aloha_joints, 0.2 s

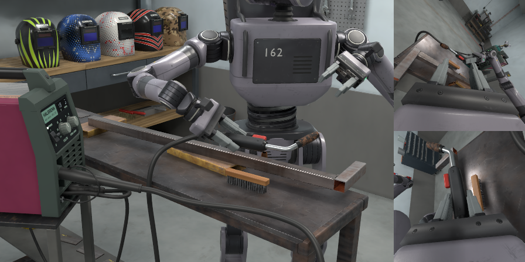R joints 63 51 -59 79 -60 70 -22, 530 -215 130, 11 81 -58, 66 -50 -57, 36. L joints 43 32 -31 131 -130 65 52, 453 53 261, 61 -73 -30, -51 -66 56, 50. Torso joints 417. Camera 1761 -394 568, -95 6 -31, 6 100 0
[0.743, 0.553, -0.543, 2.287, -2.269, 1.128, 0.906, 0.53, 1.105, 0.894, -1.022, 1.377, -1.039, 1.225, -0.387, 0.38, 0.417]

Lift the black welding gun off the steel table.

[0.764, 0.457, -0.574, 2.234, -2.383, 1.213, 1.065, 0.53, 1.091, 0.911, -1.008, 1.391, -0.940, 1.275, -0.276, 0.00, 0.417]
